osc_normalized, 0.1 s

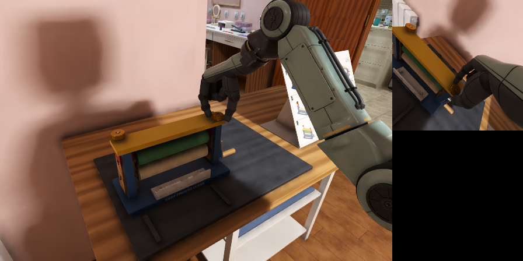R 657 26 195, 0 0 -100, 97 25 0, 17, tips 13 31 149, 28 81 150, 8 54 83, -13 51 75. Base. Camera 219 388 474, 71 -48 -51, -55 -84 2

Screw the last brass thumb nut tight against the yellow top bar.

[0.000, 0.000, 0.000, 0.000, 0.000, 0.000, 0.93, 0.008, 0.011, 0.002, 0.004, -0.012, 0.003, 0.000, 0.000, 0.000, 0.000, 0.000, 0.000, 0.000, 0.000, 0.000]
